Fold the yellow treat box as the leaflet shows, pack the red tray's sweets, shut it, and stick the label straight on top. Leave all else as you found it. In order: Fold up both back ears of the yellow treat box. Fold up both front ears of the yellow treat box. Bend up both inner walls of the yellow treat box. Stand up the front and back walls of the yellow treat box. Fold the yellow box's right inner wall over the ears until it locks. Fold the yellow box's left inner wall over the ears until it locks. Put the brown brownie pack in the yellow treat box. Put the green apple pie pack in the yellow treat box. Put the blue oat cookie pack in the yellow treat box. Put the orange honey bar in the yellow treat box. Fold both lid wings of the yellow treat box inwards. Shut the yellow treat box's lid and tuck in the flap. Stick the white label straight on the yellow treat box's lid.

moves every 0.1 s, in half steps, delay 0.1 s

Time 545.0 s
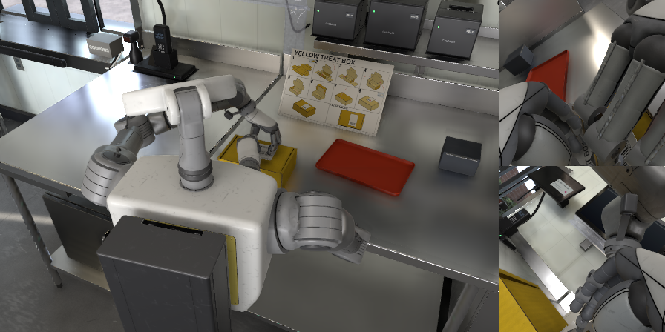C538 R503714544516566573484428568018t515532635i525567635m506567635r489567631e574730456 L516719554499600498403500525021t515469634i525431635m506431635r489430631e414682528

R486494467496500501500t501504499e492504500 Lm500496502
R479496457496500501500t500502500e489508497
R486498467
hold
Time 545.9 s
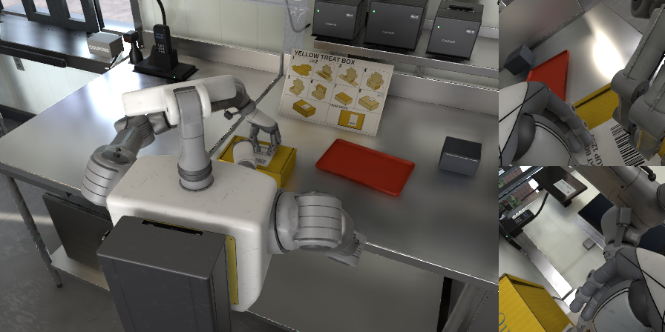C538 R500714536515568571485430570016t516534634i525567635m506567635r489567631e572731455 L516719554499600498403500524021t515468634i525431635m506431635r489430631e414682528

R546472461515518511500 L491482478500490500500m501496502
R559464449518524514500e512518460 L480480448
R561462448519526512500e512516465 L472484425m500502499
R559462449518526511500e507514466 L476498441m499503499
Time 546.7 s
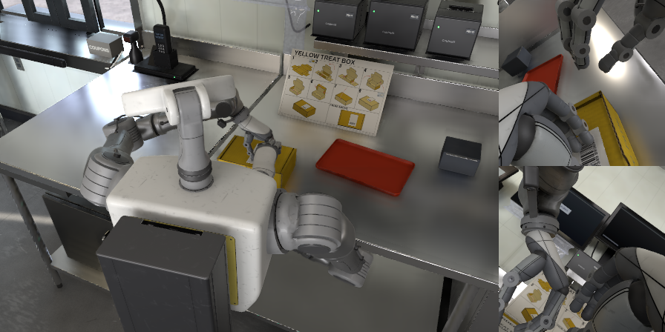C538 R521701520528555578515417553016t516534634i525567635m506567635r489567631e574737443 L511718542500600498402500520022t515469634i525431635m506430636r489430631e406685526

L499502496
R500498497 Lt500499500
hold
hold
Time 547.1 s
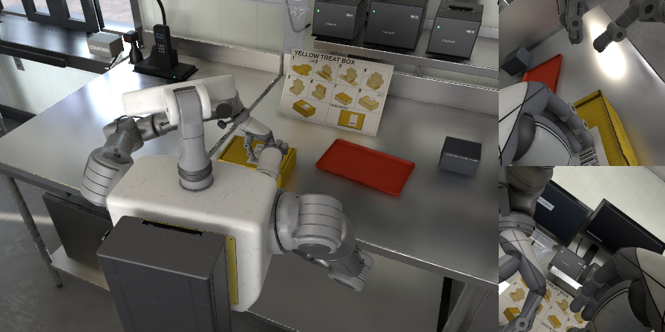C538 R524699517531553579519415549016t516534634i525567635m506567635r489567631e574738441 L511719542500600498402500520021t515468634i525431635m506431636r489430631e406685526

hold
Rt499496500i500504500m500504500r500504500 L493464501t499503500i500496500m501496500r500496500
Rt499493500i500507500m500508500r500508500 L483428508t499508500i500493500m501491499r500493500
R500498497t498490500i500510500m500510500r500510500 L467410514t498511500i500490500m500489500r500490500
Rt498489500i500511500m500511500r500511500 L449420522t498511500i500489500m500489500r500489500
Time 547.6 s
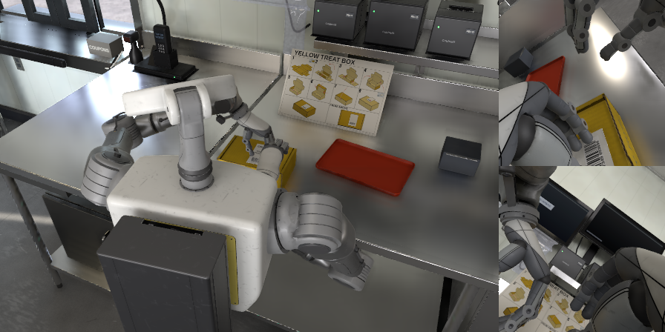C538 R524699518531553579519415549023t515531634i525570635m506570635r489571631e574738441 L510712543500600498402500520028t515471634i525427635m507427635r489427631e405682527

R500498497t498489500i500511500m500511500r500511500 L434436528t499509500i500490500m499492500r500490500
Rt499492500i500509500m500509500r500508500 L423452535m500495500
Rt499495500m500505500r500505500 L416466538
L420476537
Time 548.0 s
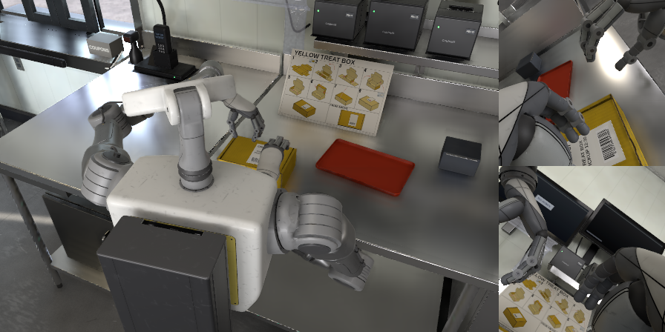C538 R525699517531553579519415549049t513518634i525583635m507584635r489584631e574738440 L497699549500600498402500520051t513483634i525415635m506415635r489414631e396674526

L448486523
Le490488498
L501498499
hold
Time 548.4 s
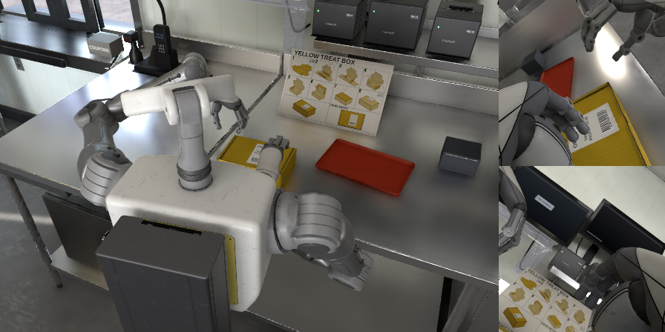C538 R524699517531553579519415549053t513516634i525586635m507586635r489586631e574738440 L486696554500600498402501520053t513484634i525414635m507415635r489414631e389671524

hold
L500498497
L516504488t501494500i500503500m500503500r500504500
L544516474t501491500i500507500m500507500r500507500
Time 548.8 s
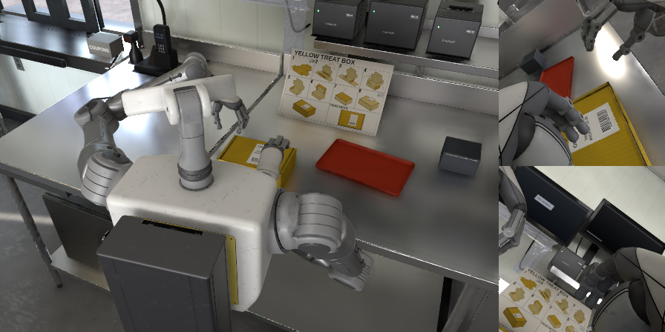C538 R524699517531553579519415549053t513516634i525586635m507586635r489586631e574738440 L486696554500600498402500520053t513484634i525414635m507415635r489414631e389670524

L568526462t502489500i500510500m500510500r500510500
L578532458t502490500i500511500m500511500r500511500
L574536460t501496500i500505500m500505500r500505500
L567544461t501497500i500505500m500505500r500505500
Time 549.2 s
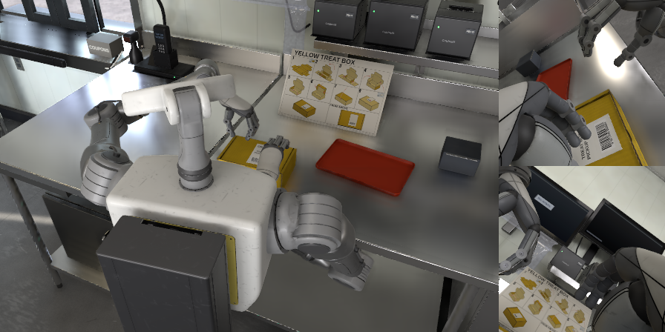C538 R524699517531553579519415549053t513516634i525586635m507586635r489586631e574738440 L498701548499600498402500520032t515473634i525424635m507424635r489424632e396674526

L558554466t500497499m500501499
L547566474t501489497i499507498m500504499
L529562482t500501500i500501500m499500500
L513544491t500495499i500503499m500502500
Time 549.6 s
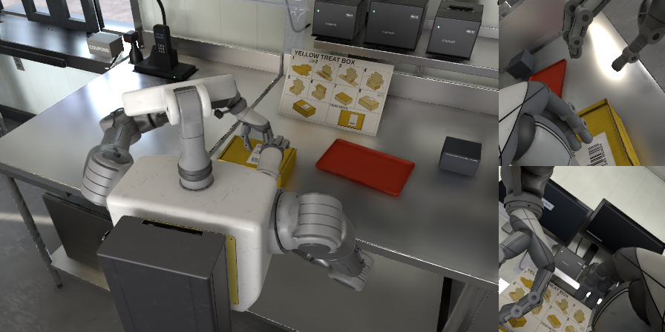C538 R525699517531553579519415549053t513516634i525586635m507586635r489586631e574738440 L510712542499600498402500520022t516467633i525430635m507429635r489429632e405681527

L502526496t499505502i501498501m500500501
L500520497t500498500i500501500m500501500
L500514497t499504501i500498501m500500501
L499508499
